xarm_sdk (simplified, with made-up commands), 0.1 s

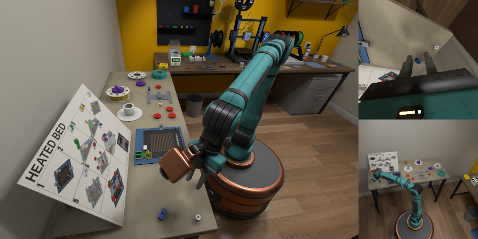R 392 599 91, 20 27 -94, -81 58 0, 30. Camera 424 907 563, 8 -79 -61, -99 -14 6
arm.set_servo_cartesian([392.1, 598.7, 91.2, -179.8, 19.8, -125.4])
arm.set_gripper_position(231)

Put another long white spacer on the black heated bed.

arm.set_servo_cartesian([371.0, 659.6, 82.3, -180.1, 19.4, -123.1])
